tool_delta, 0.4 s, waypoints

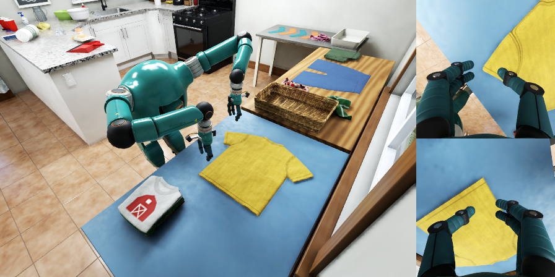R -29 673 651, 0 100 0, -35 0 94, 36, tips 0 -28 145, 12 25 146, -12 25 146. L 130 681 958, 0 100 0, 35 0 -94, 42, tips 0 30 145, 12 -28 146, -12 -28 146. Base. Camera 1574, -2 66 75, 100 3 0

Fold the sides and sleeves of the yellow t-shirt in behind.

R516477571500500447507t500497501i500504501m500504501 L460522560500500447501t500500500i500499500m500499500
